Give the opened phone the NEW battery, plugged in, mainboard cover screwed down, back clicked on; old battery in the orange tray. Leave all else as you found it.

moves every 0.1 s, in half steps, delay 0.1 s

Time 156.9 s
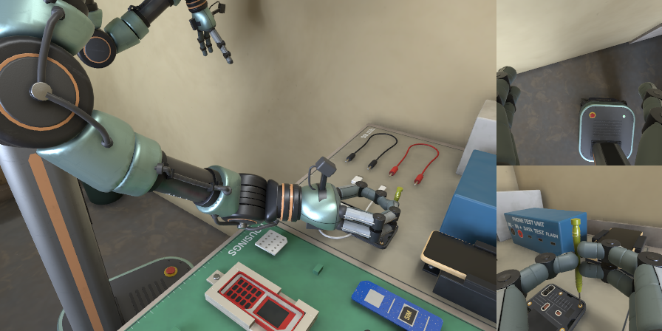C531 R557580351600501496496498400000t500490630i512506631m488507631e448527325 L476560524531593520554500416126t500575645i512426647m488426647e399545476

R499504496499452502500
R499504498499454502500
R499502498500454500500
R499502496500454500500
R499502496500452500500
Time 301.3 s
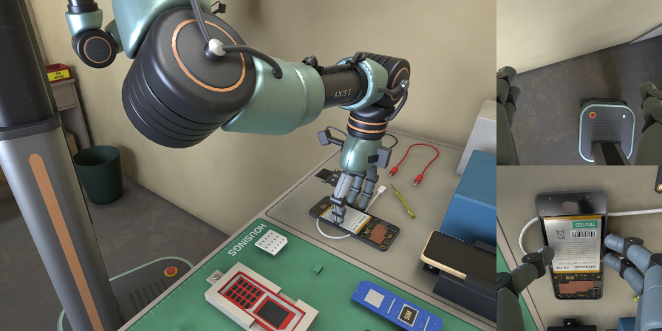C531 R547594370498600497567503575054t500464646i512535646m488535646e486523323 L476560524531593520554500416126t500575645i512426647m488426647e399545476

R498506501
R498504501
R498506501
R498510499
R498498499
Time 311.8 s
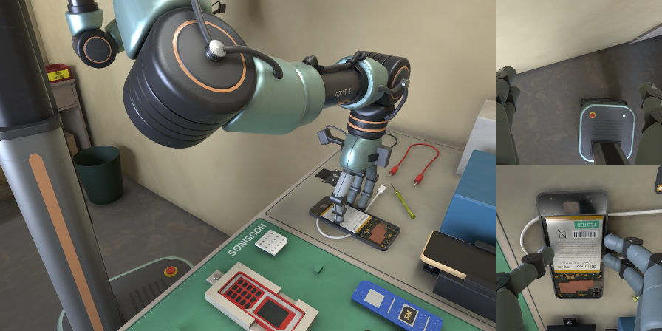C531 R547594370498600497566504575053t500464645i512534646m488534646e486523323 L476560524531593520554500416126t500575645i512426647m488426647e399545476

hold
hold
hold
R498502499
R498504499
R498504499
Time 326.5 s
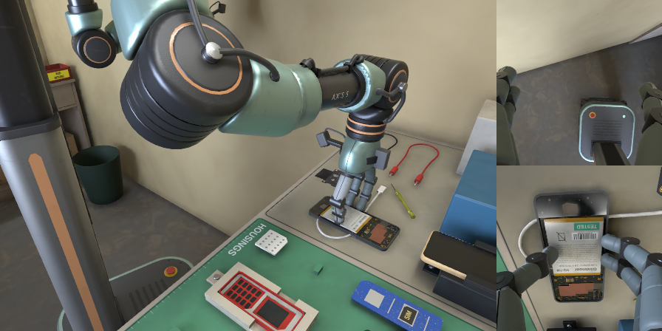C531 R546595370498600497566503575046t500469645i512531646m488531646e486523323 L476560524531593520554500416126t500575645i512426647m488426647e399545476

R498498499
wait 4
Rt500537484i500471491m500471491
Rt500522493i500483496m500483496
Rt500504499i500496499m500496499
Rt500497500i500501500m500501500
Ri500502500m500502500
Rt500496500
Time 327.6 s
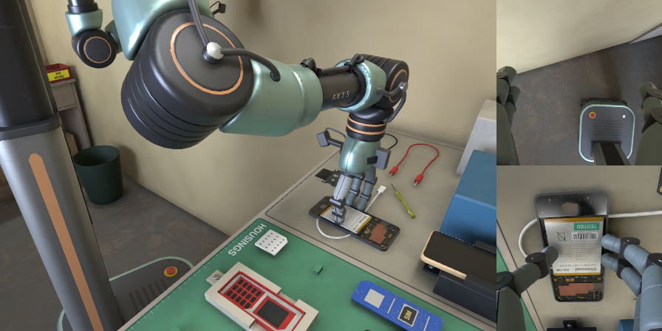C531 R546595370498600497566504575046t500468645i512531646m488531646e486523323 L476560524531593520554500416126t500575645i512426647m488426647e399545476

Rt500498501
Ri500502501
Rm500502501
Rt500501500
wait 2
R498494499
R498488499m500499500
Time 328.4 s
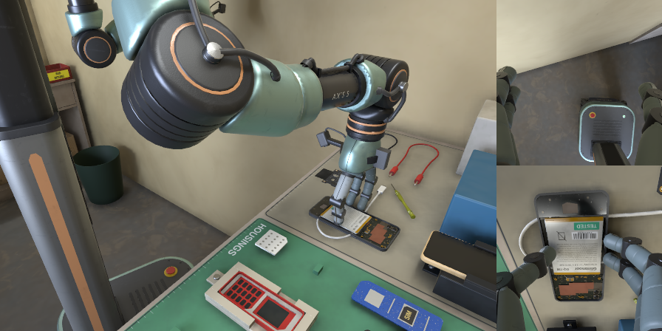C531 R546595370498600497566504575051t500466646i512534647m488534647e486523323 L476560524531593520554500416126t500575645i512426647m488426647e399545476

R498482499i500499500
R498478499499500502500t500498500i500501500m500501500
R498478499
R499480502
hold
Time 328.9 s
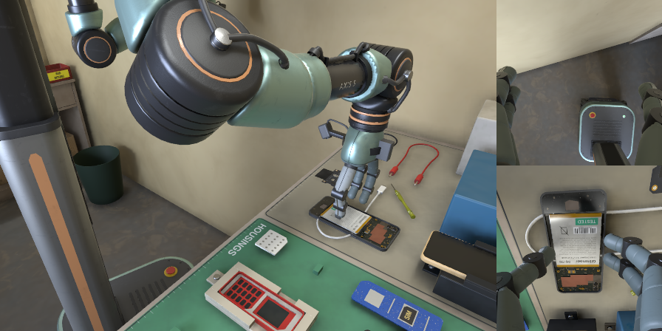C531 R547591370497600497566504575053t500465646i512535647m488535647e488521321 L476560524531593520554500416126t500575645i512426647m488426647e399545476

hold
R498496499
hold
R498500499
R498508499
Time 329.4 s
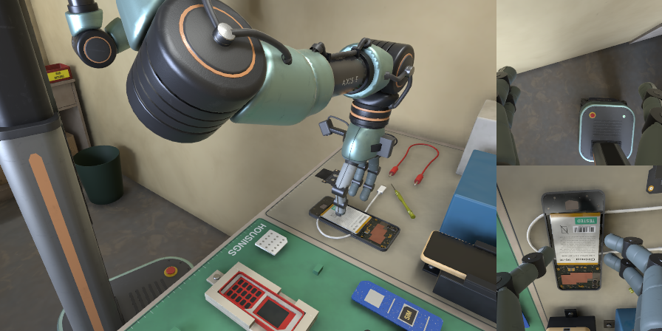C531 R547590370497600497566504575054t500464646i512535647m488535647e488520321 L476560524531593520554500416126t500575645i512426647m488426647e399545476

R498516499
R498520499501500498500
R498518501
R496510499
hold
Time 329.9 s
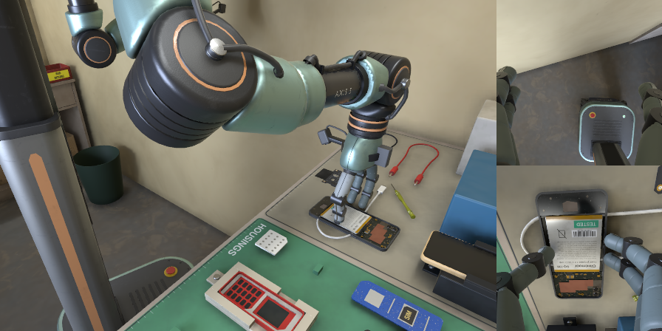C531 R547594370497600497566504575054t500464646i512535647m488535647e487523323 L476560524531593520554500416126t500575645i512426647m488426647e399545476

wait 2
R498498501
R498502501
R498504501
R498506499
R498506499
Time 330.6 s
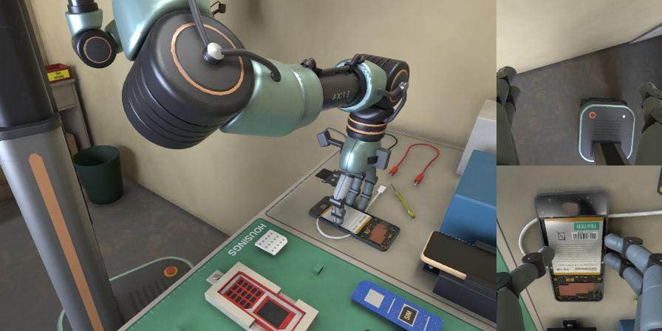C531 R547595370497600497566504575054t500464646i512535647m488535647e486523323 L476560524531593520554500416126t500575645i512426647m488426647e399545476

R498508499i500500499m500500499
R498498499
hold
hold
hold
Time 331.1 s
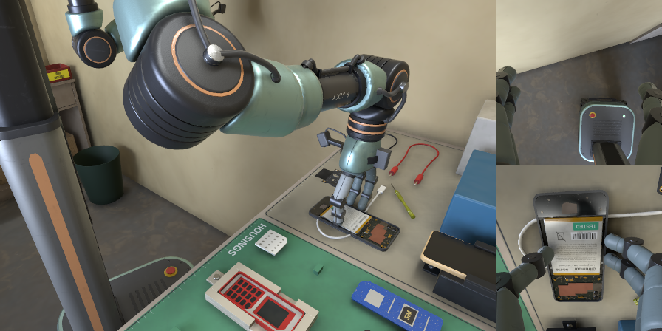C531 R547595370497600497566504575054t500464646i512535646m488535646e486524324 L476560524531593520554500416126t500575645i512426647m488426647e399545476

hold
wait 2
R498500499
R498502499t500504500i500497501m500497501
R498504499t500505500i500496501m500495501
Ri500500501m500495500
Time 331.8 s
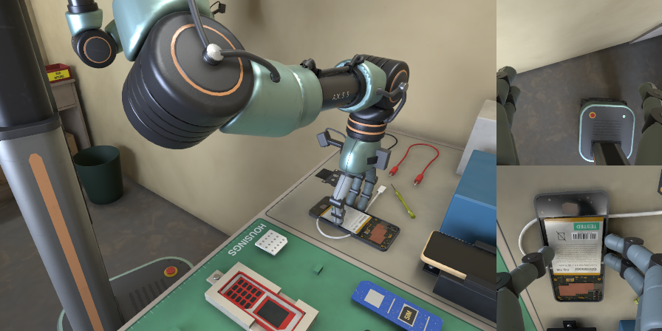C531 R546595370497600497566504575053t500464646i512535647m488535647e486524324 L476560524531593520554500416126t500575645i512426647m488426647e399545476

Rt500505500i500501500m500501500
Rt500505500
Rt500505500
Rt500506499i500495499m500495499
Rm500494499
Rt500505498i500494499m500494499
hold
